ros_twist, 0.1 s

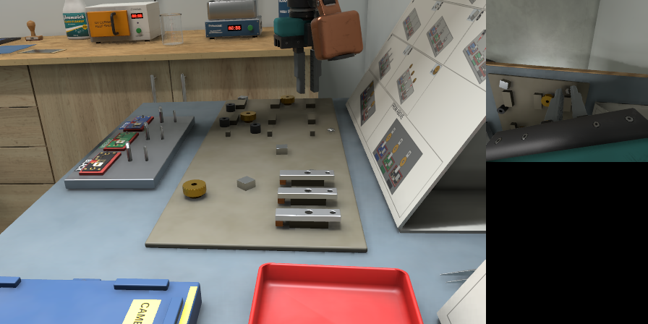R 993 172 33, 0 0 -100, 100 8 0, 15. Camera 769 -625 230, 11 92 -38, 99 -14 -5

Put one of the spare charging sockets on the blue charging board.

twist: {linear: {x: 0.000, y: 0.000, z: 0.000}, angular: {x: 0.00, y: 0.00, z: 0.00}}
gripper: {position: 0.015}
